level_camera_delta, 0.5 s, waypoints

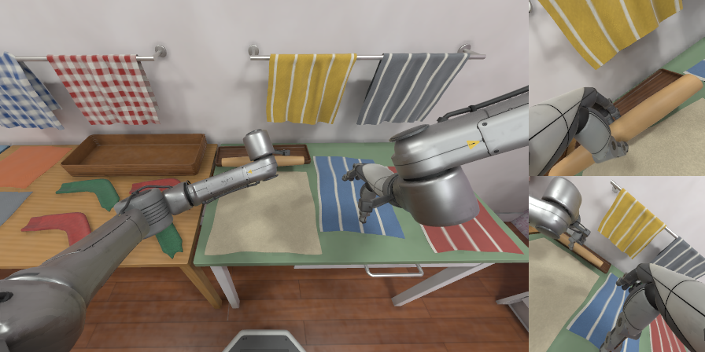R 236 415 325, 0 99 17, 0 -17 99, 104, tips 9 -10 133, 25 112 135, 7 113 135, -11 113 131. L -4 534 603, 0 99 16, 3 16 -99, 36, tips 14 -24 134, 25 -76 135, 6 -76 135, -11 -76 131. Base. Head 0 46. Camera 1427, 0 72 69, 100 0 0

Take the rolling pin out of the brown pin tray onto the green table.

R500500500500500500500t500500500i500500500r500500500 L501505386502499501485t502472492i499516496m500508497r500504499 B500500500
